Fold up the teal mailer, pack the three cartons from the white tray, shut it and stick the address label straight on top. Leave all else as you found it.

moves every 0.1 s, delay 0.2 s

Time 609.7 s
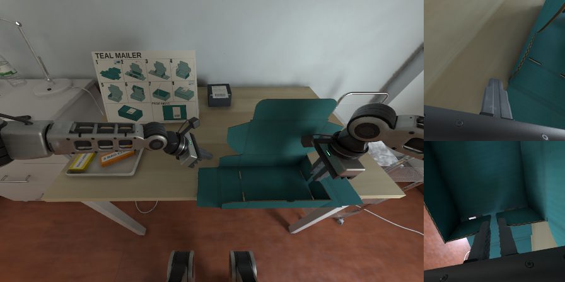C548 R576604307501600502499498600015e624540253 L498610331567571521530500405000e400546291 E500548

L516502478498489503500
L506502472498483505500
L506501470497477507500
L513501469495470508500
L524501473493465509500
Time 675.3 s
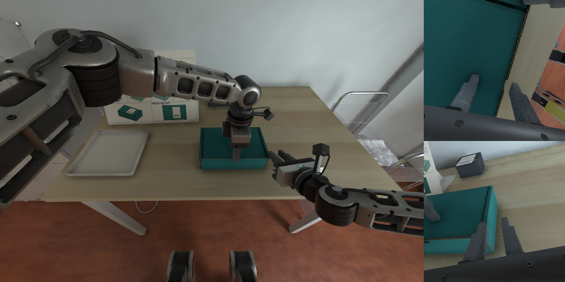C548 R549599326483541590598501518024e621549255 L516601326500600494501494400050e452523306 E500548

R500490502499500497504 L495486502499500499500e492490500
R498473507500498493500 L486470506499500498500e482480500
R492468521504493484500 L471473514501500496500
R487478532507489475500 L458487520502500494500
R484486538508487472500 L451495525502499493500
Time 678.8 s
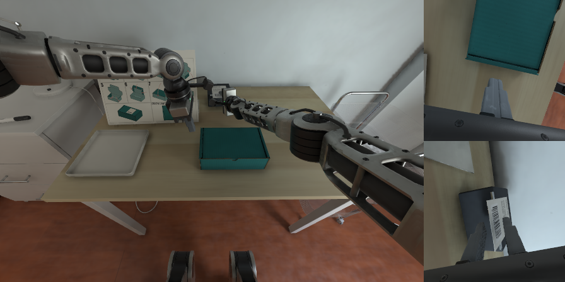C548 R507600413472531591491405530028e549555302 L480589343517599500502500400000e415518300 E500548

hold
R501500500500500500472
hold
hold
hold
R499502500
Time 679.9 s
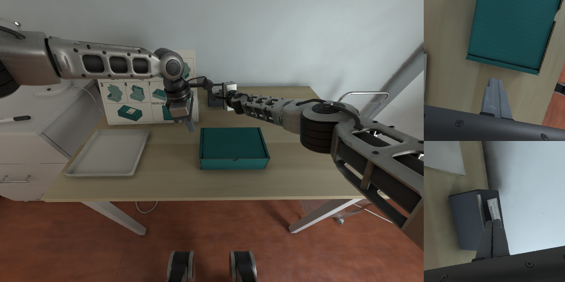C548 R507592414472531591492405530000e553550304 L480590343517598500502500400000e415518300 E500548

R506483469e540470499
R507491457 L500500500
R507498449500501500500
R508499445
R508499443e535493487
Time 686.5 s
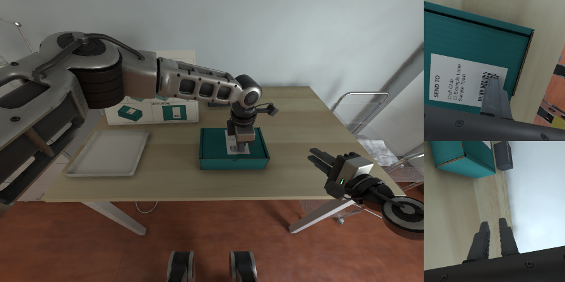C548 R573592320476532592492405531016e627530229 L522599330510599500501500400000e452524305 E500548

hold
hold
R501500500500500500540 L493488499500499499540
R501500500500500500540 L484477497500497499540e480482500
R500500500500500500529 L470478495501494497540e465478499
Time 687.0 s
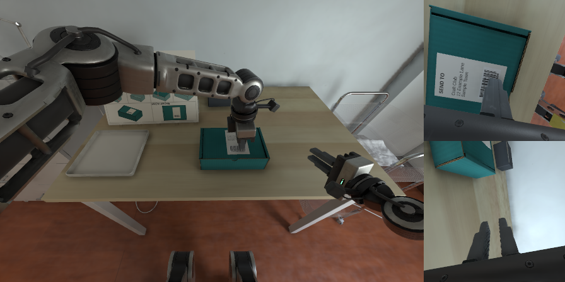C548 R573592320476532592492405531017e627530229 L522597330511599500501500400003e452523305 E500548

L460486494501491496520e451481496
L454489494500489495500e447486493
L454489494500489495500
L455489494500490496500
L454489494500490496500
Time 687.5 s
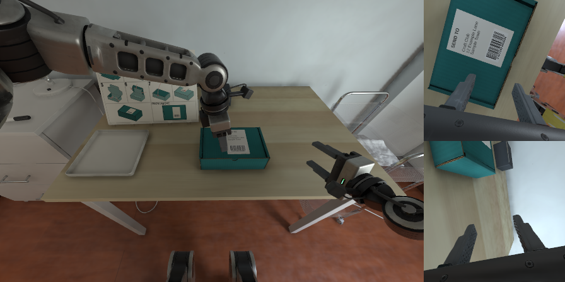C548 R574591320476532592492405531060e627530229 L503587327517598504517501401060e431513304 E500548

L454489494501490495500e450492476
L457490494501490496500
L474494496500494498500
R500500500
L500500500
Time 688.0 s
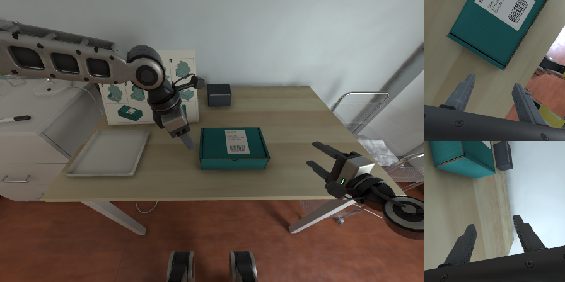C548 R574591320476532592492405530060e628530229 L479581324524596510535501406060e403509292 E500548

hold
hold
hold
hold
hold
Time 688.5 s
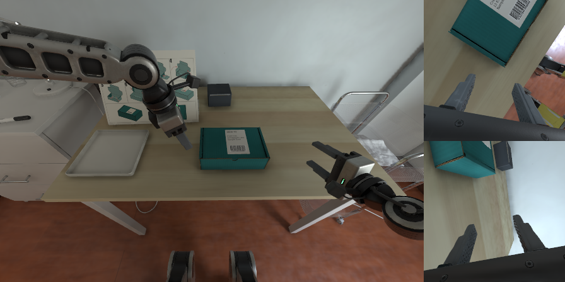C548 R574591320476532592492405531060e627530229 L478581324524597509535500406060e401509291 E500548

hold
hold
hold
hold
hold
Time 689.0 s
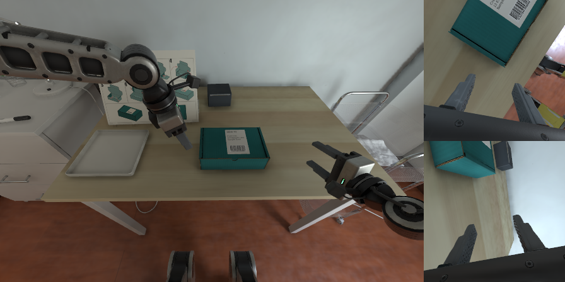C548 R574591320476532592492405531060e627530229 L478581324524597509535500406060e401509291 E500548

done
